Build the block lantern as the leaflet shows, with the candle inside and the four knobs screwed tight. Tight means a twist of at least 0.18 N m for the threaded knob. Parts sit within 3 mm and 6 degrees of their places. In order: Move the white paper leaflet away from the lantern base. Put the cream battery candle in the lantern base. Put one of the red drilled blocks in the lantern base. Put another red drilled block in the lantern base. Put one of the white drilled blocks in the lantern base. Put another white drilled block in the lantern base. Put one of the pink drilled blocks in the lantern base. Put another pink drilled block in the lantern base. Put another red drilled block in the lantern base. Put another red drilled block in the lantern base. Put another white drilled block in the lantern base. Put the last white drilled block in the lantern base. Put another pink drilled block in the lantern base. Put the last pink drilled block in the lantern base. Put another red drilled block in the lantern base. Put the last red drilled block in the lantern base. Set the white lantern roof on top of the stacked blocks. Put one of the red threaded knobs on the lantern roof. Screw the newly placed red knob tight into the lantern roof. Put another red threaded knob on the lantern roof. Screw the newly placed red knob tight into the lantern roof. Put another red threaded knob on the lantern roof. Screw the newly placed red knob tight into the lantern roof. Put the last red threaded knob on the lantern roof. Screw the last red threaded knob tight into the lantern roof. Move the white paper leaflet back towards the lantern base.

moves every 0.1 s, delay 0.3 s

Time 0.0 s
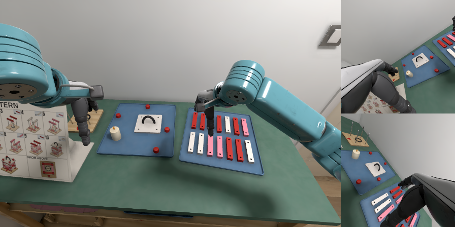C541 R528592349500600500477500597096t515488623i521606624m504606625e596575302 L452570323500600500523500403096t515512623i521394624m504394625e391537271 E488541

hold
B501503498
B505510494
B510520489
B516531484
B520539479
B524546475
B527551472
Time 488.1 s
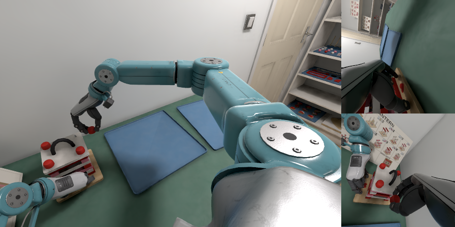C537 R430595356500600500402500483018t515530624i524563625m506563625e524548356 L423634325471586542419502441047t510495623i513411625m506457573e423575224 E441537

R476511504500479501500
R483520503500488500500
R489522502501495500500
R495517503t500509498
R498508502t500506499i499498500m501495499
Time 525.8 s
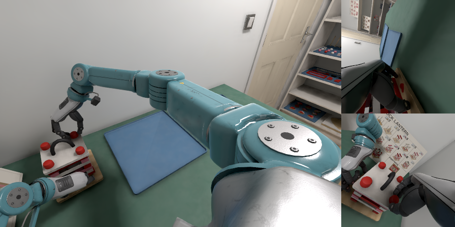C537 R413603358500600500415500447023t516528624i524566625m506566625e498552347 L422634325470586542419501441047t510496623i513411625m506457573e423575224 E441537

R500501501501527499500
R499500500500530500500i500495499m499494498
R499500500500534501500t501511497e528492515
R499500500500538501500m499493498
R500500500500540500500i499496499m500494498
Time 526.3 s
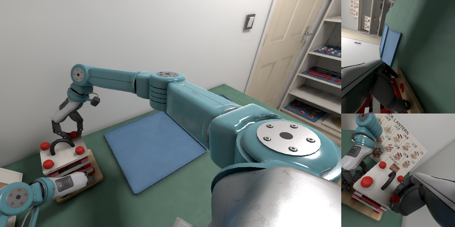C537 R413604358501600500410501457018t515531624i523564625m507564625e498553347 L422634325470586542419501441047t510496623i513411625m506457573e423575224 E441537

R499500500499540500500e507486503
R499500500499540501500
R499500500499542501500t501510497
R499501500500548500500m500494498e481495493
R499500500500553499500t502509498
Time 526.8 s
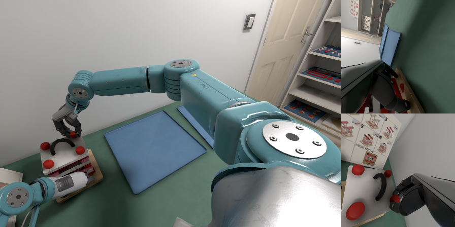C537 R413604357501600500403500524018t515531624i524563625m506564625e508548352 L423634325470586542419501441047t511496623i513411625m506457573e423575224 E441537

R499500500500556500500
R499500501500558500500
R499500500500558499500t502508498i499497499m500495498e451502468
R499500500500544499500t501506499i500498500m500497499
R500500500500503499500t500502500i500499500m500499500
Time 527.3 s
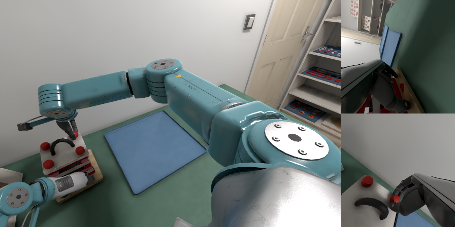C537 R412604357499600500460500592018t515530624i524563625m506564625e497546347 L423634325470586542419501441047t510496623i513411625m506457573e423575224 E441537

R500500500500464499500t500499500i500501500m500501500
R501500500500446499500t500498500i500502500m500501500e543495529
R501501500500443499500t499498500i500502500m500502500
R501501500499444499500t499498500i500502500m500502500
R501502501499446500500m500502500e530500513
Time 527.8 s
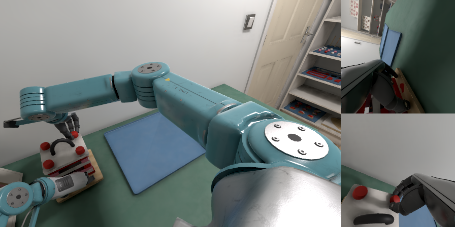C537 R412603357500600500471499596021t516529625i524564625m507565625e490547343 L422634325470586542419501441047t511496623i513411625m506457573e422575224 E441537

R500502501499452500500
R500501502499458500500e510499504
R499501502499460500500t500499500i500501500
R499500503499461500500
R499501502500461500500i500501500
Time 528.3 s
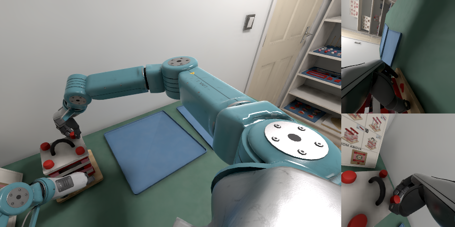C537 R413604357501600501405500532026t515527625i524566625m507568625e507546352 L422634325470586542419501441047t510496623i513411625m506457573e423575224 E441537

R499501501500462500500t500504500i500497500m500496500
R499501501500466500500t500505499i500499500m500498499
R499501501500469500500t500502500m500499500
R499501501500471500500t500501500m500499500
R499501500500480500500t500506499i500497500m500497500
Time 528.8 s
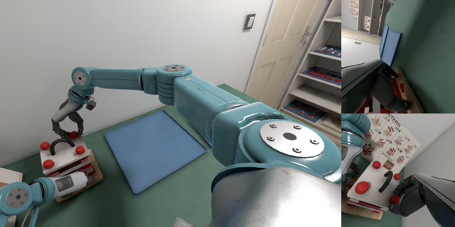C537 R413603358500600500407500463024t515528625i524566625m507566625e503550350 L423634325471586542419501441047t510496623i513411625m506457573e422575224 E441537

R499501500500501500500t501511497i499495499m500494498
R500501501501520499500t501514496i499494499m500494498
R500501501501528500500t501512496
R499500500500531500500t501512497i499495498
R499500500500535500500t502511497
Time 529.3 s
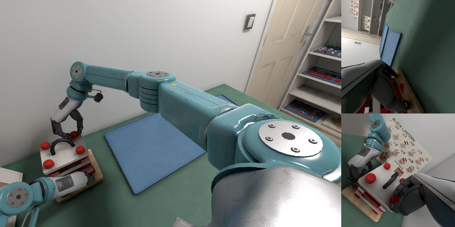C537 R413603358500600500419500441019t515530624i523564625m507564625e492552344 L423634325470586542420501441047t510496623i513411625m506457573e423575224 E441537

R499500500500539500500
R500500500499540501500i500495499
R500500500499541501500e505485503
R499500499499541500500m499494498
R499500500499544500500
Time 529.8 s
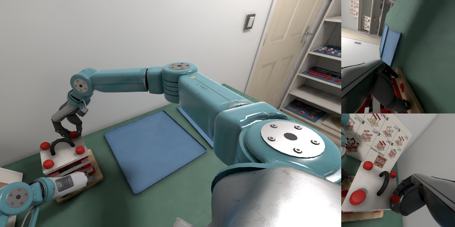C537 R413603357501600501400501500018t515531624i523564625m507564625e507549351 L423634325471586542419501441047t510496623i513411625m506457573e422575224 E441537

R499500500500549500500t502510498m500495498
R498500500500553500500t502509498i499496499e468497486
R498500500500556500500t502508498
R498500500500558499500t502507498i499497499m500497499
R499500500500558499500t502506498e449503465
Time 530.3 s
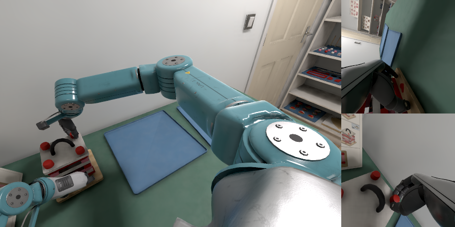C537 R413603357500600500431500573018t514531624i524564625m506564625e504545351 L423634324471586542419501441047t510496623i513411625m506457573e422575224 E441537

R499500500500533499500t501503500i500499500m500499500
R500500500500489499500t500501500i501500500m501500500
R501501500500456499500t500499500i500501500m500500499
R500501500500445500500t500499500i500502500m500501500
R500501500500444500500t500498500i499503500m500502500e543497524
